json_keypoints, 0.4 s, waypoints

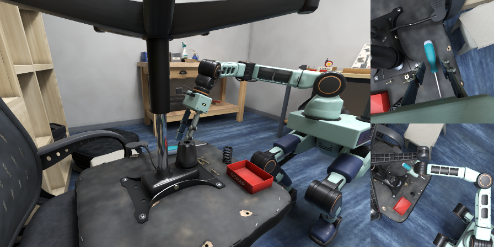R 651 -173 603, 40 -1 -92, 1 -100 1, 46. Base. Camera 942 390 886, -45 -83 -33, -88 47 0
{"arm": {"points": [603.2, -172.1, 713.5, 650.4, -139.9, 602.9, 651.2, -205.6, 603.7]}, "base": [0.0, 0.0, 0.000]}

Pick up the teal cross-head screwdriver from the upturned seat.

{"arm": {"points": [648.2, -170.4, 692.1, 655.9, -138.4, 572.1, 656.2, -204.1, 572.6]}, "base": [-0.2, 0.1, 0.000]}
